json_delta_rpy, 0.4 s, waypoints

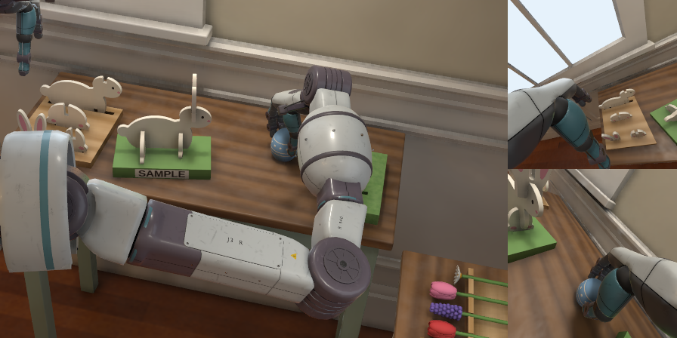R 558 -685 52, 2 -1 -100, 97 26 2, 53, tips 21 22 153, 34 94 154, 8 96 154. L 594 -126 284, 0 0 -100, -100 7 0, 119, tips 22 14 152, 30 -130 154, 6 -130 154. Base. Camera -880 -335 1170, 76 -15 -64, -14 -99 7

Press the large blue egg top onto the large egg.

{"right": {"position": {"x": -0.1, "y": -1.2, "z": 6.4}, "rotation": {"roll": 0.3, "pitch": 0.5, "yaw": 0.1}, "grip": 0.32, "thumb": {"thumb_x": 1.7, "thumb_y": 18.7, "thumb_z": -2.9}, "index": {"index_x": -1.0, "index_y": -9.3, "index_z": -1.3}, "middle": {"middle_x": 0.1, "middle_y": -9.4, "middle_z": -1.8}}, "left": {"position": {"x": 1.9, "y": -2.1, "z": -1.0}, "rotation": {"roll": 0.1, "pitch": 0.1, "yaw": 0.0}}, "base": {"forward": -0.1, "left": 0.0, "turn_left": 0.0}}
